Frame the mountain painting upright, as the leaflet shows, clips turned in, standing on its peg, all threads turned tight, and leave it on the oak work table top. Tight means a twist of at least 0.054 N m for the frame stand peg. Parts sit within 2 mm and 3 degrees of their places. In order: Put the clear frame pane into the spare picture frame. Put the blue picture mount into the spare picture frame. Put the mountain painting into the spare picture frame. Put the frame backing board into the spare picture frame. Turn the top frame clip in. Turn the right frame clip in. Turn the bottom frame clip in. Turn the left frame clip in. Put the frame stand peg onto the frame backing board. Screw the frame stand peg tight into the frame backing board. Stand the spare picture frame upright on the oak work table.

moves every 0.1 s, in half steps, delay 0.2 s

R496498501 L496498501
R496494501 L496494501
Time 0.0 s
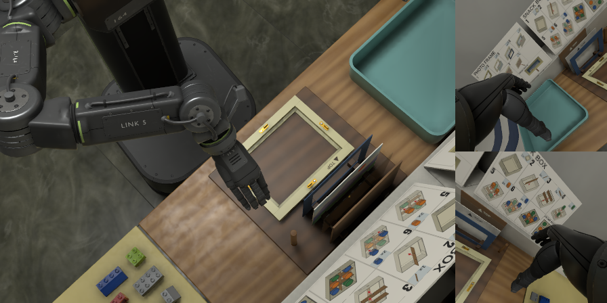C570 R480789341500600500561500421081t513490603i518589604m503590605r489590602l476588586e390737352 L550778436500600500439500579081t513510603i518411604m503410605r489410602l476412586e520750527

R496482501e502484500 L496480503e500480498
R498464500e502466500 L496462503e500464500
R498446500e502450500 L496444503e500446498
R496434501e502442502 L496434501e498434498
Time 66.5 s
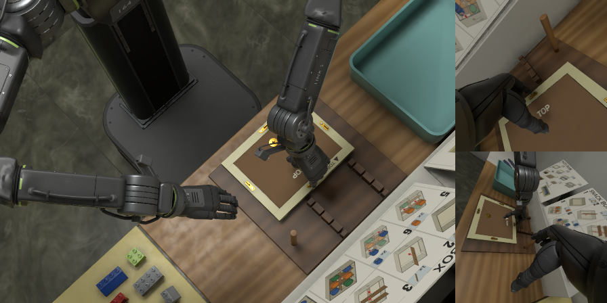C570 R459809333500600500599500516081t513490603i518589604m503590605r489590602l476588586e366742336 L506850362482597519433474570045t513501605i513423607m505463562r492466555l482467549e518764434

L483498523
L489500526m500500497l501500498
L495500525m500500497r500500498l501500498
L499498524t500498500i500502500r500500498l500500498
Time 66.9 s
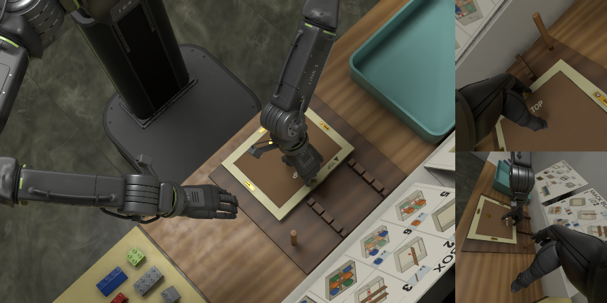C570 R459809333500600500599500516081t513490603i518589604m503590605r489590602l476588586e366742337 L502851364482597518433475570039t513495606i513423607m505463559r491466553l482467548e518764434

L503498522m500500497r500500498l500500498
L504496518r500500498l500500498
L503488510i500501500m500500498r500500498
L497476505t500510499i500495498m500500507r500499504l500500505
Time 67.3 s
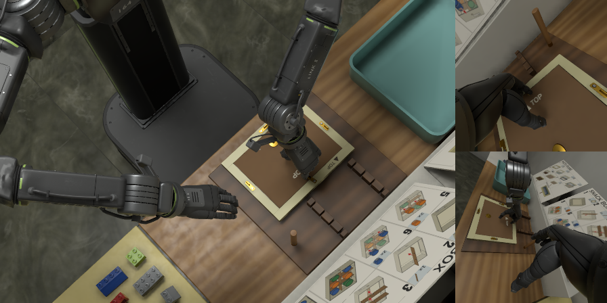C570 R459809333500600500599500516081t513490603i518589604m503590605r489590602l476588586e366742337 L502851367482597518433475570035t513492606i513426608m505463556r492467551l482467546e520763436

L477468497i499492498m500501507l500499504
L453468492i499492498l500500505
L421478487i500496499m500500502r500500502l500500502e471494464
L395488482e457502453
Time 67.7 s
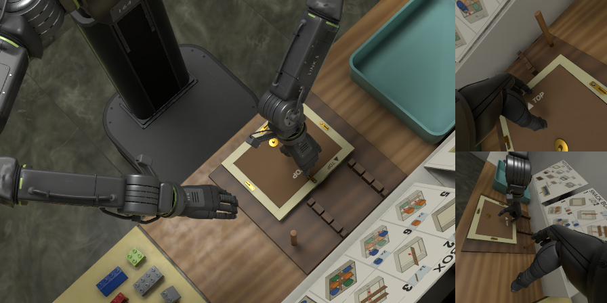C570 R459809333500600500599500516081t513490603i518589604m503590605r489590602l476588586e366742337 L501848368482597518433475570042t513498605i513423606m505464560r492466553l482467548e521762437

L380496482r500500501e444510443
L374500481e438516444
L383504484e436518448
L399508488e444532463
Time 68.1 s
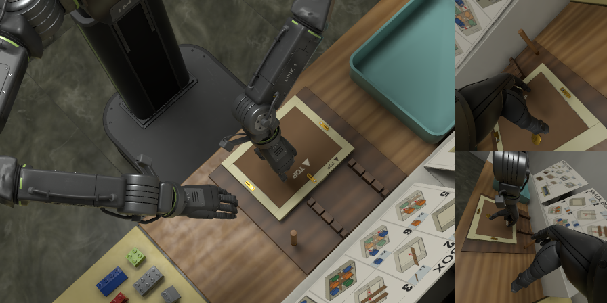C570 R459809333500600500599500516081t513490603i518589604m503590605r489590602l476588586e366742336 L486845365482597519433474570048t513502605i513419605m505464562r492466555l482467550e515761430

L432520493e459546483
L462532501e476556501
L488528512e493544511
L501518522e506524513
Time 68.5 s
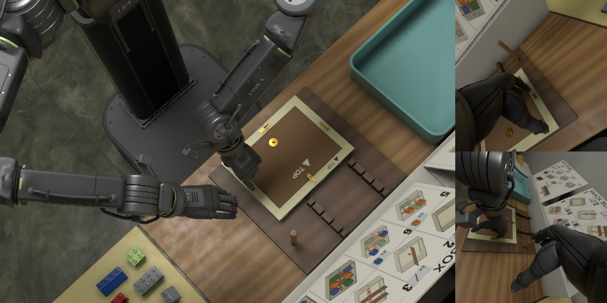C570 R459809333500600500599500516081t513490603i518589604m503590605r489590602l476588586e366742336 L469847362482597519433474570048t513502605i513419605m505464562r492466555l482467550e506766423

L510506525
L515502524
L519500520
L522500515i499501500
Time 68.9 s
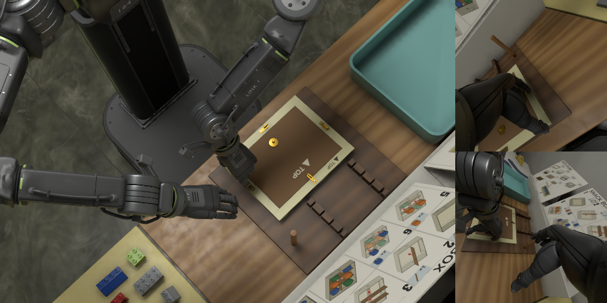C570 R459809333500600500599500516081t513490603i518589604m503590605r489590602l476588586e366742336 L468851364482597519433474570048t513502605i513419605m505464562r492466555l482467550e506771425

L523498509
L523498503
L518498499
L514498498i499499500
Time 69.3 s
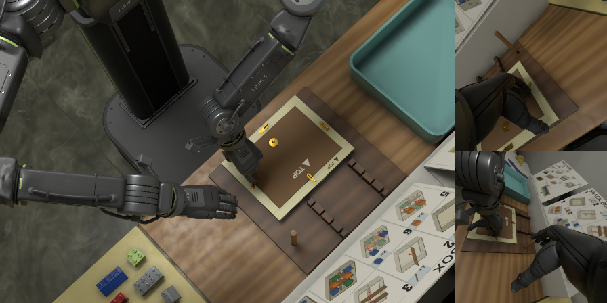C570 R459809333500600500599500516081t513490603i518589604m503590605r489590602l476588586e366742336 L471851367482597519433474570048t513502605i513420605m505464562r492466555l482467550e509771428

L508490499
L504482501i499498500
L501474504
L497472505i500497500
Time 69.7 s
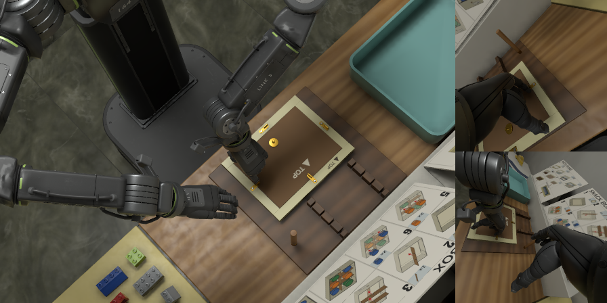C570 R459809333500600500599500516081t513490603i518589604m503590605r489590602l476588586e366742336 L474851366482597519433474570047t513502605i512421606m505464562r492466555l482467550e510770429

L497476505i501500500
L497484505
hold
L500496502
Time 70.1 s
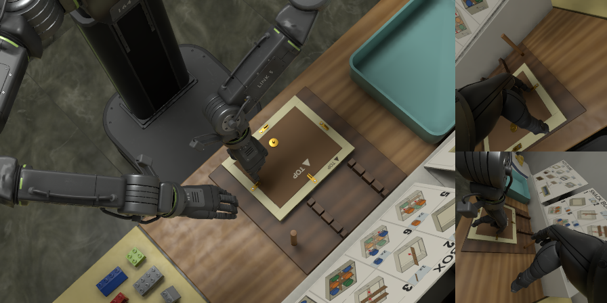C570 R459809333500600500599500516081t513490603i518589604m503590605r489590602l476588586e366742336 L473847367482597518433474570049t513502605i512418606m505464562r492466555l482467550e511768429

hold
hold
hold
L501498522
L502498544e523492519
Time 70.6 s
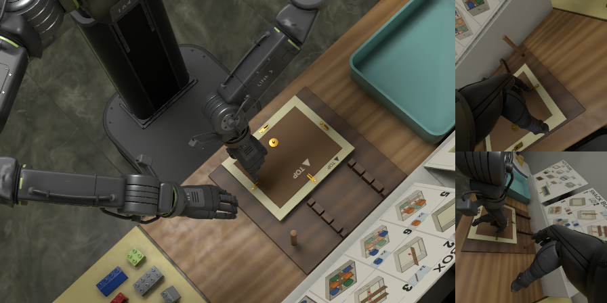C570 R459809333500600500599500516081t513490603i518589604m503590605r489590602l476588586e366742336 L473846367482597519433474570048t513502605i513420606m505464562r492466555l482467550e511768429

L507500578e539490535
L508500604e549488548
L511498622e551472549
L510500628e550472552
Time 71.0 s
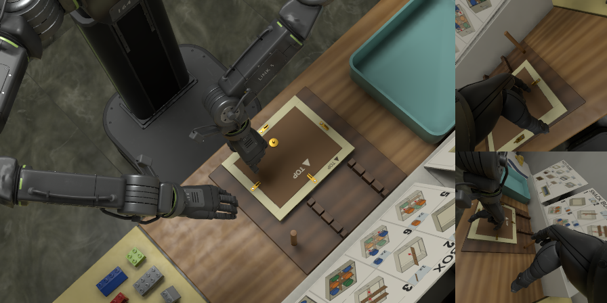C570 R459809333500600500599500516081t513490603i518589604m503590605r489590602l476588586e366742336 L474846372482597518433475570048t513502605i513420606m505464562r492466555l482467550e514767431

L511502620e541482551
L508508604e535496550
L508520574e521508535
L508532543
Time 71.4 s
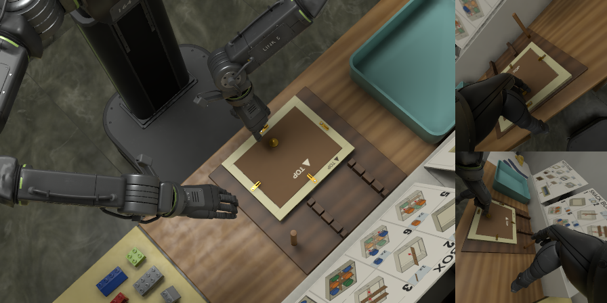C570 R459809334500600500599500516081t513490603i518589604m503590605r489590602l476588586e366742336 L475846392483597518433475570048t513502605i513420606m505464562r492466555l482467550e523763440

L513530518
L519518503
L521506493
L520502487
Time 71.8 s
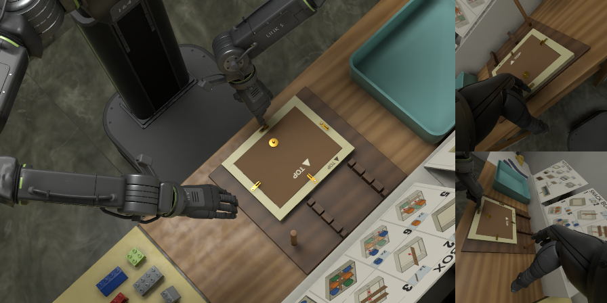C570 R459809334500600500599500516081t513490603i518589604m503590605r489590602l476588586e366742336 L477850401482597518433475570048t513502605i513420606m505464562r492466555l482467550e526765445

L518500483
L513498480
L505498479
L499498480i500498499
